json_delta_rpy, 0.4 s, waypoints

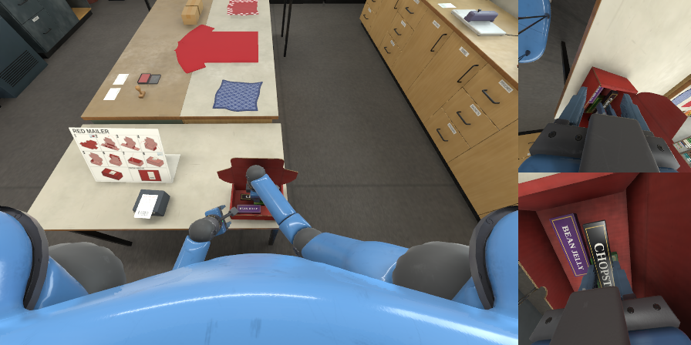R 456 12 854, 0 -1 -100, 100 -3 0, 31. L 336 147 934, 48 -13 -87, 84 34 42, 64. Base. Head 0 60. Camera 97 0 1719, 50 0 -87, 0 -100 0

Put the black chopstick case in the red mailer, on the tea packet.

{"right": {"position": {"x": -0.7, "y": 0.8, "z": -19.4}, "rotation": {"roll": 0.0, "pitch": -0.5, "yaw": 0.0}, "grip": 0.44}, "left": {"position": {"x": -0.3, "y": -0.1, "z": 0.2}}, "base": {"forward": 0.0, "left": -0.1, "turn_left": 0.0}}
